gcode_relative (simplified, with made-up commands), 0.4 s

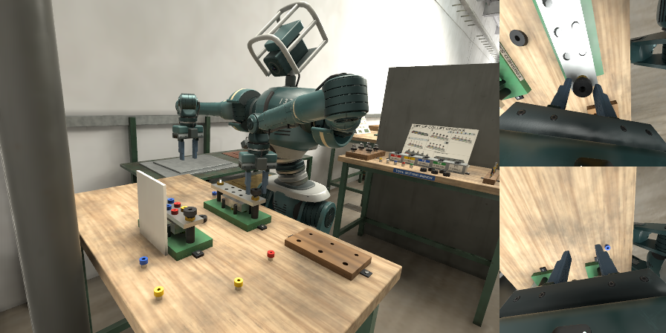R 301 -262 166, 0 1 -100, -100 0 0, 46. L 269 88 120, -1 0 -100, -88 48 1, 41. Base. Camera 854 651 402, -68 -69 -25, -72 69 5

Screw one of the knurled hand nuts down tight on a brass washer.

T2 G91 G1 X0.0 Y0.0 Z0.0 A0.0 B0.0 C0.3 S1.2
